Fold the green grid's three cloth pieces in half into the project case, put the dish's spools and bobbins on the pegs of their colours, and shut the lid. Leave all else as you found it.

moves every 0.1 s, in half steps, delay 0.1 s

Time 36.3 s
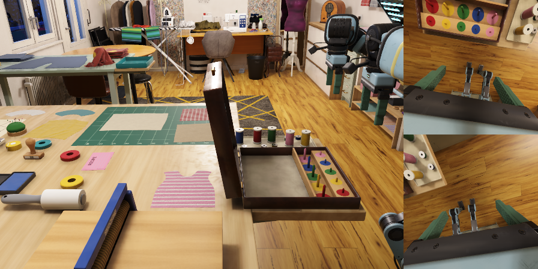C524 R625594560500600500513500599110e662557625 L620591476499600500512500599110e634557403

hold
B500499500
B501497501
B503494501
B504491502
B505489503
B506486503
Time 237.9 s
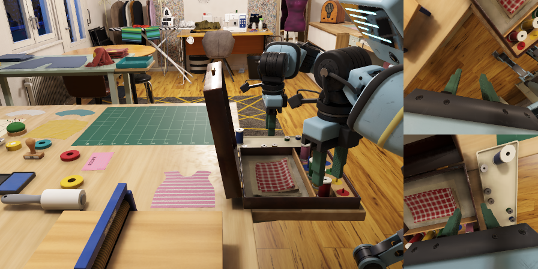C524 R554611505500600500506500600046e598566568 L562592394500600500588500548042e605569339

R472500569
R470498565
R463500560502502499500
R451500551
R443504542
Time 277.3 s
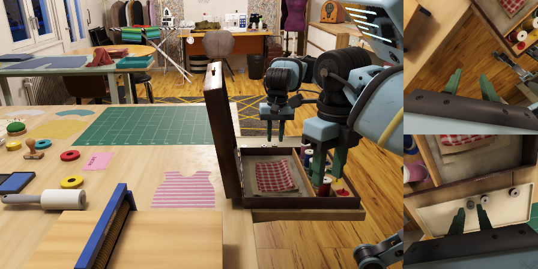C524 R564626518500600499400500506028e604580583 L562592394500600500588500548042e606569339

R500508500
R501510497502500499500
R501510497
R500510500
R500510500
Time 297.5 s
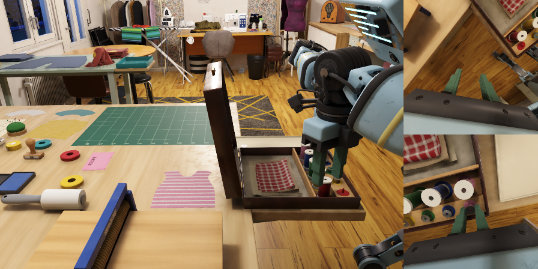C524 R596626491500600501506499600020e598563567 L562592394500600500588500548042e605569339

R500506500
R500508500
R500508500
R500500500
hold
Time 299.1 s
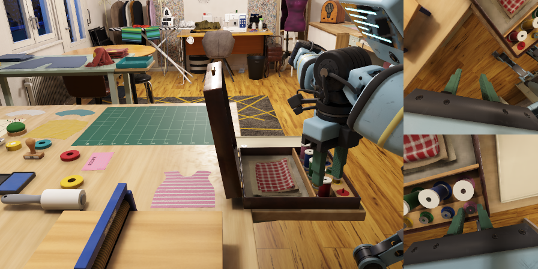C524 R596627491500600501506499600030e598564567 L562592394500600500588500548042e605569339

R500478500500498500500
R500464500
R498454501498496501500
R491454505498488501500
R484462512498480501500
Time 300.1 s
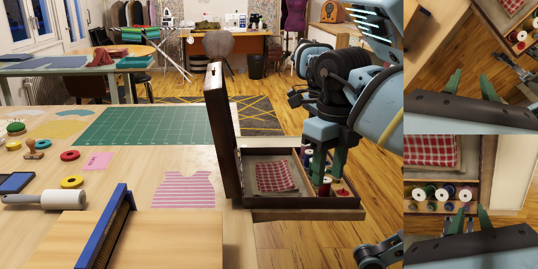C524 R589614496498600497478502597030e602564573 L562592394500600500588500548042e606569339

R470500520498466504500e510510517
R470500520497466502500
R468502521497466502500
R470502520498466504500
R470500520498466504500
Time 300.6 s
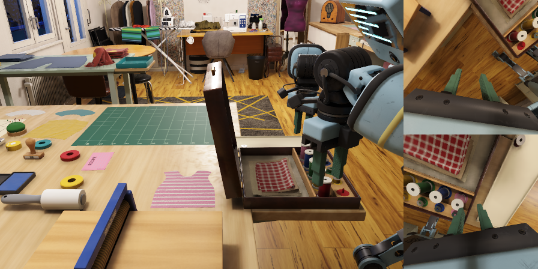C524 R581614501496600493447504585030e604569578 L562592394500600500588500548042e606569339

R470500520498466504500
R470500520498466504500
R471500521498466504500
R471500521498466504500
R470500520498464504500
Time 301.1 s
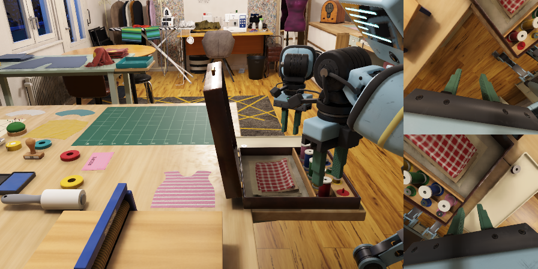C524 R572614507496599489423504563030e605574582 L562592394500600500588500548042e606569339

R470500520498466504500
R470500520498466501500
R470500520498466501500e502504503
R471500519498466504500
R471500519498466504500
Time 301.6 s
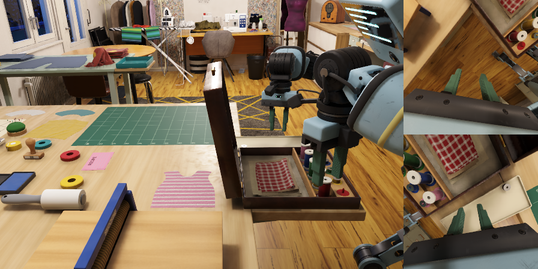C524 R564614512498599485406503534030e606577583 L562592394500600500588500548042e606569339

R470502517498466504500
R467506514498468504500
R451512512498480501500
R436518509
R429524504
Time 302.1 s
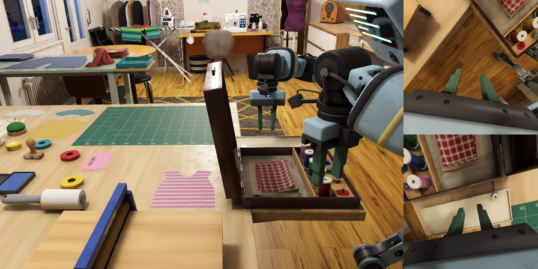C524 R554615517499598482400500506030e604580582 L562592394500600500588500548042e605569339

R432526502501500502500e472504467
R445530501
R461532499
R479532500
R494522501
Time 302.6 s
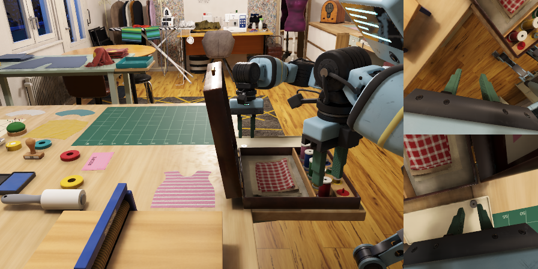C524 R537624517499598482400500506030e597584574 L562592394500600500588500548042e606569339

R500512500
hold
hold
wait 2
R500502500
R500504500
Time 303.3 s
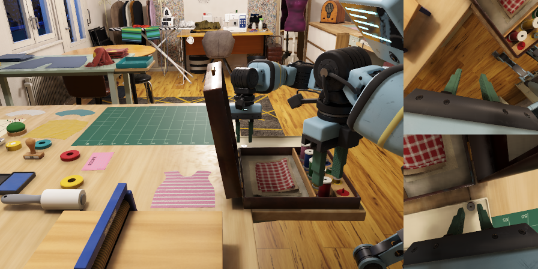C524 R537626517499598482400500506030e597584574 L562592394500600500588500548042e606569339

R501508502
R501510502
R501512502
R501510502
R498510501
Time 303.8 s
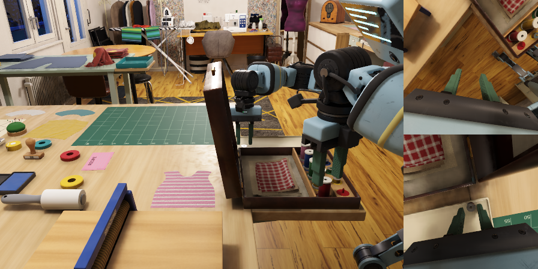C524 R537629518499598482400500506030e597586575 L562592394500600500588500548042e606569339

R500510500
R500510500
R500508500
R500506500
R500504500
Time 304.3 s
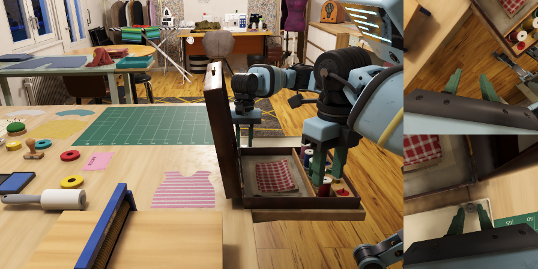C524 R537631518499598482400500506030e597587575 L562592394500600500588500548042e606569339

hold
hold
R500500500499500498497
hold
R500500500500500500497
hold
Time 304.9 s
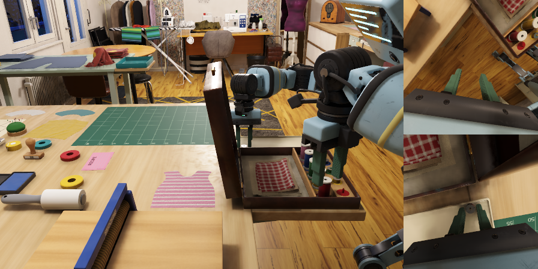C524 R537631518499598482400500506027e597587575 L562592394500600500588500548042e606569339

R500500500500500500497
hold
R500500500500500500497
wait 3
R500490500
R502478499
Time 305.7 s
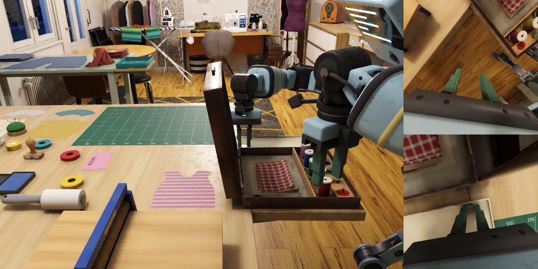C524 R537631518499598482400500506020e597587575 L562592394500600500588500548042e606569339

R512468498
R526460497e511478512
R544458496e518474520
R559460494e525478527
R563460494
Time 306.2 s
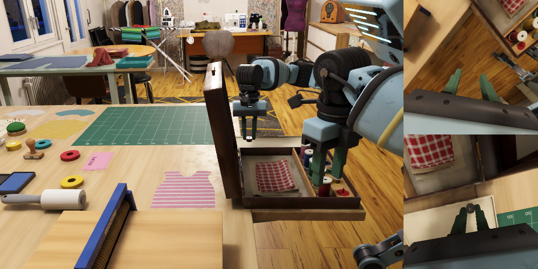C524 R543622517499598482400500506020e600583578 L562592394500600500588500548042e605569339

R563464489500502500500
R555474471500512500500
R545484454500524500500
R535492443500530500500
R530498439500534500500e485482478
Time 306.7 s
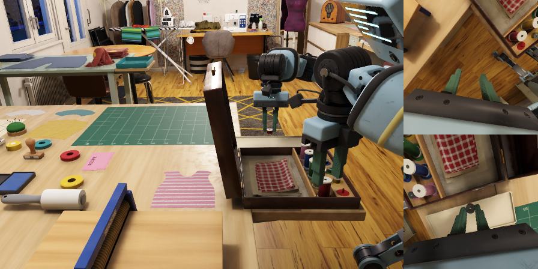C524 R560614509496598483402499519020e603578580 L562592394500600500588500548042e605569339

R528500436500536500500e481478471
R530500435500534500500e479480468
R530500435498534501500e479478464
R530500435497536499500
R528498436497536499500
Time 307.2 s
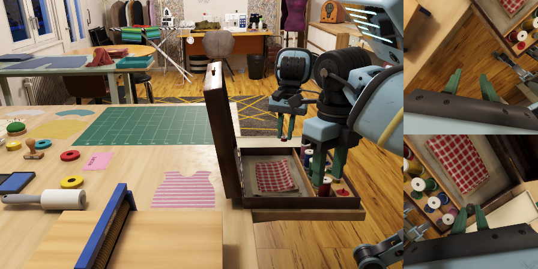C524 R568614492491598485413500550020e597572570 L562592394500600500588500548042e605569339

R529500438500536500500
R529500438500536500500
R528500436498536501500
R528500436498534501500e485468437
R531500437500534500500
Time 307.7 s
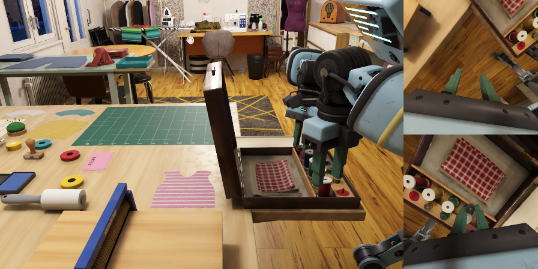C524 R575614476487598488433500574020e592567558 L562592394500600500588500548042e605569339

R529498438500536500500
R531500437498536501500
R531500437498536501500
R529500438500536500500
R529500438500536500500e505474424
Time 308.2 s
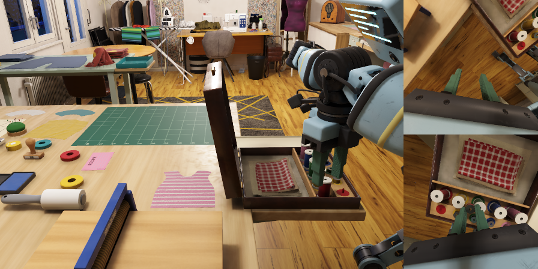C524 R583614458483598493461500592020e589559539 L562592394500600500588500548042e605569339

R529500438498534501500e509476426
R531498437498534501500e510480425
R528502440498534501500e513484426
R521514456498528501500
R513526474500520500500
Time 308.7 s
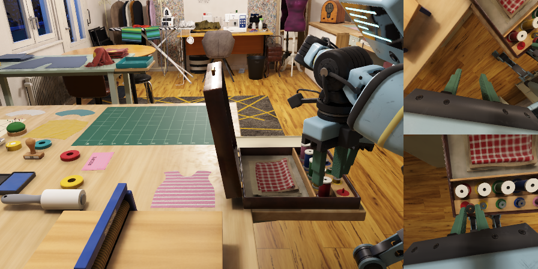C524 R591614441482598499494500600020e591553517 L562592394500600500588500548042e606569339

R506528490500512500500
R502524496497506499500
hold
R500504500500500500500
hold
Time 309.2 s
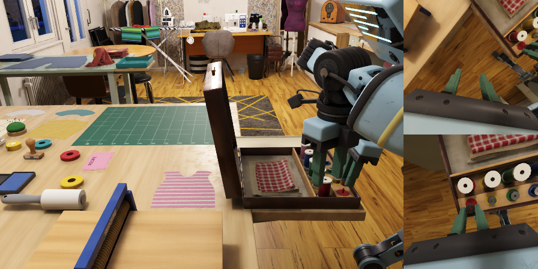C524 R593620437482598500506501600020e591555512 L562592394500600500588500548042e605569339

hold
hold
R499500503
R499502503
R500504500
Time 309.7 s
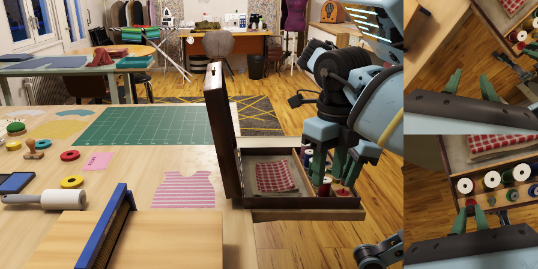C524 R593620437482598501506500600020e591555512 L562592394500600500588500548042e606569339

R500506500
R500506500
R501506502
R501508502
R500508500
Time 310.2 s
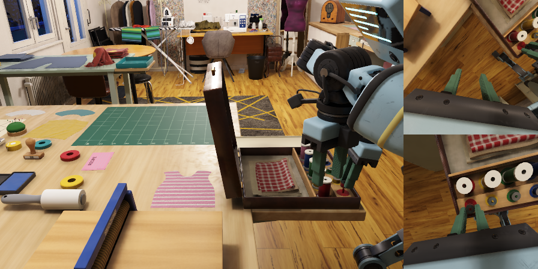C524 R593622438482598501505500600020e591556512 L562592394500600500588500548042e606569339

R500508500
R500508500
R500506500
R500506500
R500508500
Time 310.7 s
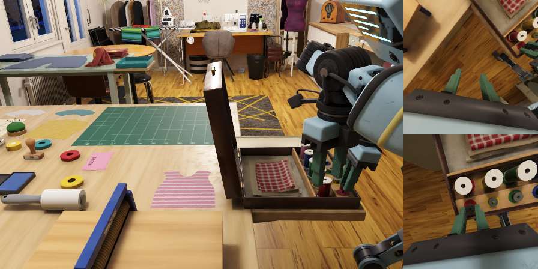C524 R593624438482598501506500600020e591557512 L562592394500600500588500548042e606569339

R500508500
R500508500
R500508500
R500508500
R500508500
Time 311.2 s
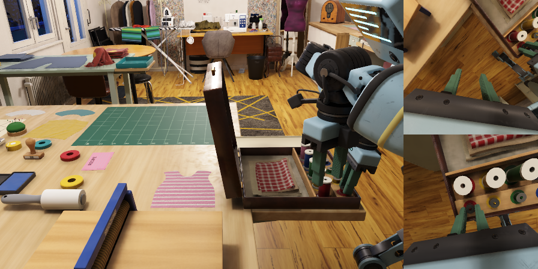C524 R593626438482598501506500600020e590558512 L562592394500600500588500548042e606569339

R500508500
R500500500
hold
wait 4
R500500500500500500510
hold
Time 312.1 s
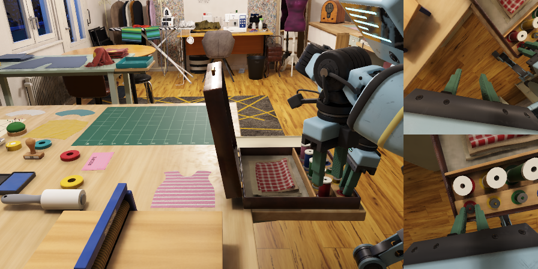C524 R593627438482598501506500600021e590558511 L562592394500600500588500548042e606569339

hold
hold
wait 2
R500490500
R500478500501502497500
R499464503501502493500 L498500501
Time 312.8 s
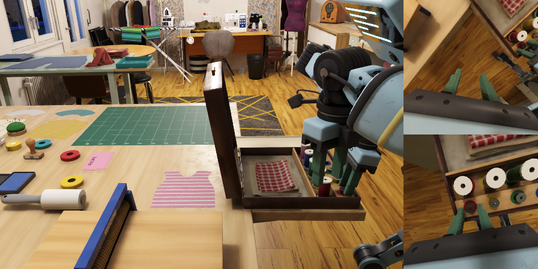C524 R593625438482598501506500600030e590558512 L562592394500600500588500548042e606569339

R497454506498500492485 L495500503500498500473
R487450521493500492500 L491498508504494495500
R478452538489500493500 L485496511508490491500
R471462551485500495500 L485496513509484488500
R470470556484498496500 L486496512511482487500
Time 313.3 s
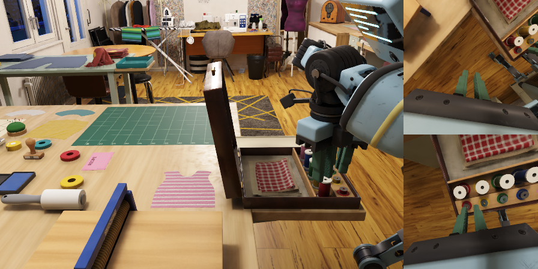C524 R589612445490599493506508600015e589557526 L559591396506600505583492555015e603569341

R469472559482498497500e502510593 L485494513513482486500
R469472559482500497500e508510590 L485494513514484488500
R468472557484500496500 L483496514512484489500
R468472557484500496500 L483496514511482487500
R466472558484498496500 L480496514511482487500
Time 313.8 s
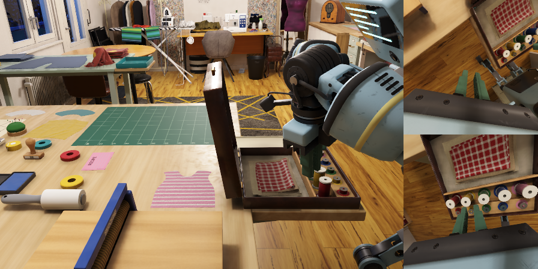C524 R580604461493597476506524597015e591561550 L555590400516597519571476566015e599569344

R467472560484498496500 L480494514511482487500
R469472559484500496500 L483494514511484487500
R468472557482500497485 L483494514513484486485
R465472557483500498500 L481492515514482488500
R463474556483500498500e526518550 L479492516512482489500
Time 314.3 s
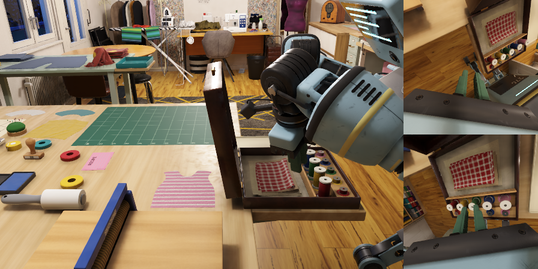C524 R571596478496591460506540591000e597569569 L549588404524591533555459573015e596570348

R460476551481500499500 L478490517515482489500
R457478545479502500500 L475490521520480491500
R454480540478502501500 L473488522521480493500e498506501
R454482540478502501500 L472488520521480493500e498506501
R454482540479504503500 L472488520521480493500e498506501
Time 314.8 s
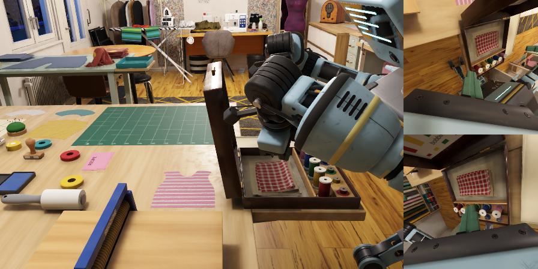C524 R559589491495581442506558581000e603575580 L543585409523582553538442573000e593571350

R452482541479504503500 L474488519523480492500
R452480541478504501500 L474486519524480493500
R453482543478504501500 L471486519522480494500
R452480541479502503500 L471486519521480493500
R452480541479502503500 L472486520521480493500
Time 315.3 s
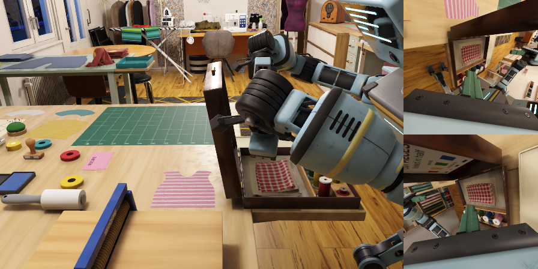C524 R547584501492569428508572568000e605581583 L536582414517569571522427565000e593574350

R454480540478504501500 L471486519521480493500
R452480541478504501500 L470488517523480492500
R448482534479502503500 L467488519521480493500
R445486524479502503500e484508484 L462490522519482494500
R439490510483502503500e474500471 L449490527517484497500
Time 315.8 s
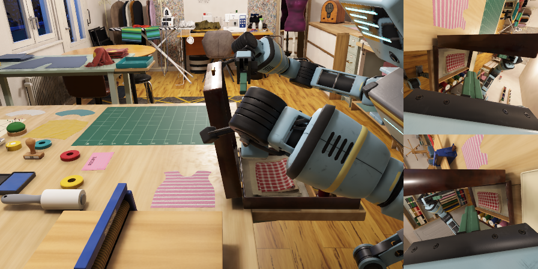C524 R533579512489552415507585552000e604586583 L527579420507552585505415552000e592578350

R434494496488502502500e464496456 L436494529513488499500e465512543
R437496490489500501500 L438496528512492500500
R446498490491500500500 L445500524509492500500
R463496491494502501500 L462496517507494501500
R475498493497502502500 L475498512505496501500
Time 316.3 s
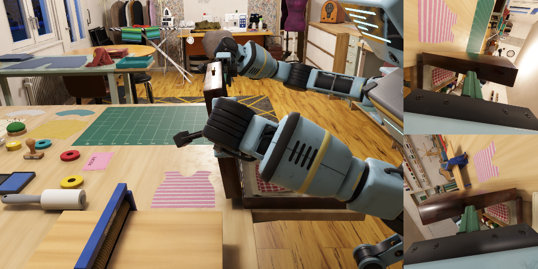C524 R517577511488542410506591541000e595585571 L512578427499542591499409542000e584580360

R486500496
L496500500
hold
hold
R500498496 L500502504
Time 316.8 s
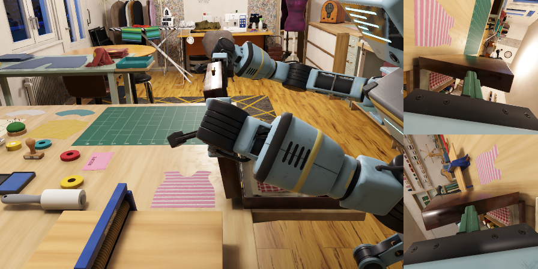C524 R515577510487541410506591541000e593584568 L510578428498541591499409541000e582580364

R497496490 L499504505
R498494488 L499504507
R496496489 L499504507
hold
L499502503
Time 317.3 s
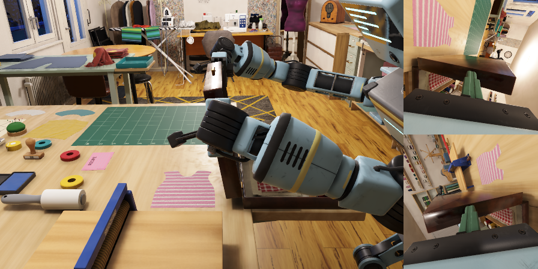C524 R514576508487541410506591541000e592584566 L509578429498541591499409541000e582581364

hold
L500500500
R502500499
R500500496 L501500502
R499500494 L500500504
R499500494 L499500507
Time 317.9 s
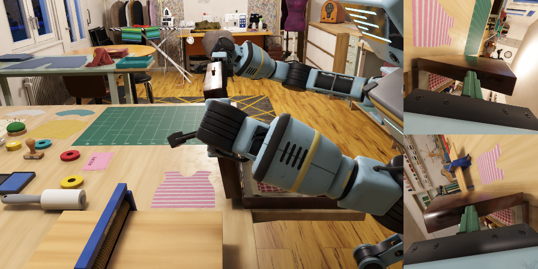C524 R514576508487541410506591541000e592584566 L509578430498541591499409541000e582581364

R500500491 L499500505
R500500491 L500500504
R499500489 L500500504
hold
L500500504
hold
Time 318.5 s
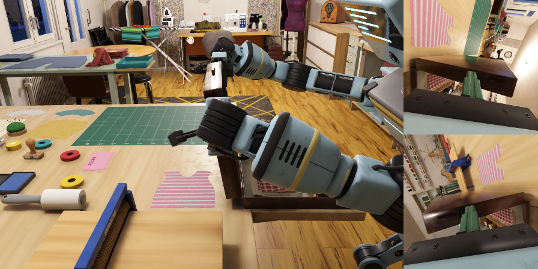C524 R514576507486541410506591541000e592584566 L509578431498541591499409541000e582581365

R500500488
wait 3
L503500505
R505500488 L505498504
R509498488 L512498505
R516496488 L516496504
R521496488 L521496504
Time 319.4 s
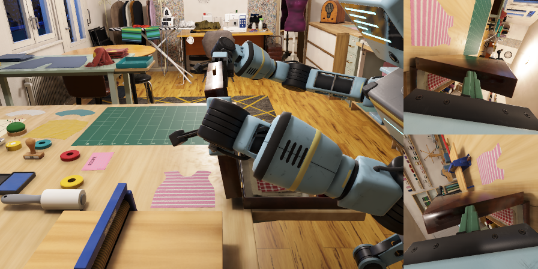C524 R515576507486541410506591541000e592584567 L510578431498541591499409541000e583581363

R525496488 L525496504
R530496488 L532496505
R532498487 L534496504
R532500487 L535498505
R533502488 L537500504
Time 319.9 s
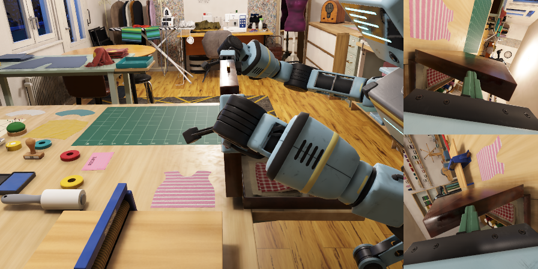C524 R522575507486541410506591541000e596586573 L517577430497541591499409541000e586582356

R534502487 L537500504
R533504488 L537502504499502498500
R532506487 L534504504
R533508488 L536504503
R533510488 L536506503
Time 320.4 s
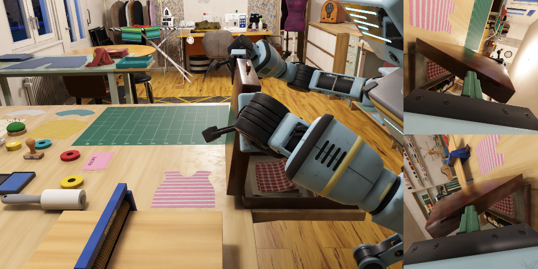C524 R531574506486541410506591540000e602589582 L527577430497541591499409541000e592585347

R532510487 L534508504
R532512487 L534508504
R530514488 L534510504
R530514488 L534512504
R530516488 L534512504
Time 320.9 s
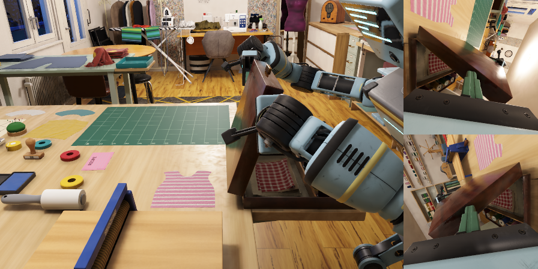C524 R539576506486541410506591540000e606591586 L535578429497541591499409541000e597586342

R530518488 L532514503
R530518488 L532514503
R528520489 L530516504
R525520488 L527516503
R522520490 L524514502
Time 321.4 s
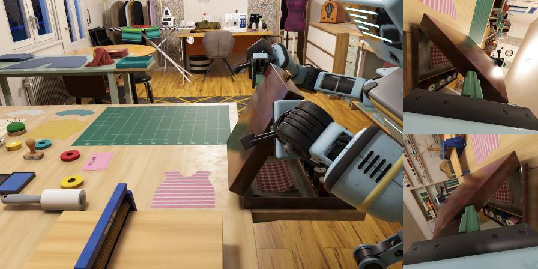C524 R549579505486541410506591540000e613594592 L544581429498541591499409541000e603589336

R516518488 L518512503
R512516489 L514510504
R508514491 L509508504
L505506504
L502504503
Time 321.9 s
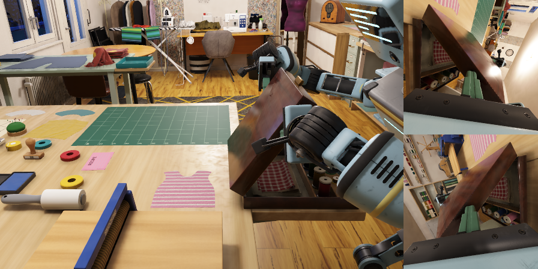C524 R553581505487541410506591540000e615595593 L548583429498541591499409541000e606590334

hold
hold
R500508491500500500500 L500504504
R501510490 L503506505
R504512491 L506508503
R508514491 L509510504
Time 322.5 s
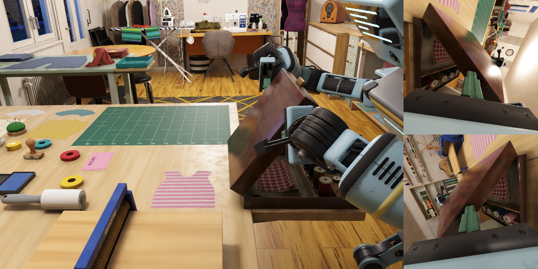C524 R554581505487540409505592540000e616596594 L549583429498541591499409541000e606590334

R511516491 L514512504
R516520491 L516514504
R518522492 L518516503
R520524491 L521518504
R520524491 L521520504
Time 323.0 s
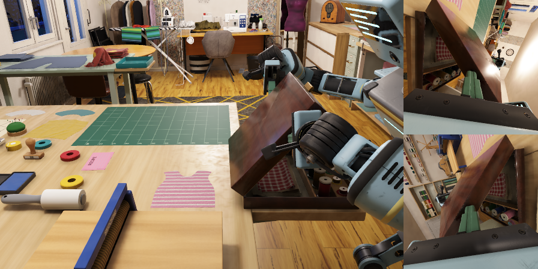C524 R558584505486540409505592540000e620597597 L554586428498541591499409541000e610591331

R521526493 L521522504
R520526491 L521522504
R520526491 L518522503
R518526492 L518522503
R518526492 L518522503
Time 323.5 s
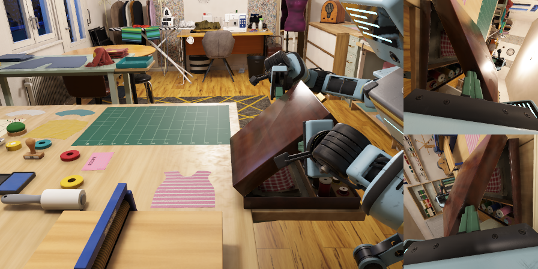C524 R563589504486540409505592540000e625599599 L559591428498541591500409541000e614593328

R518528492 L516524504
R517526493 L515524503
R518528492 L515524503
R517528493 L514524504
R516528491 L514524504
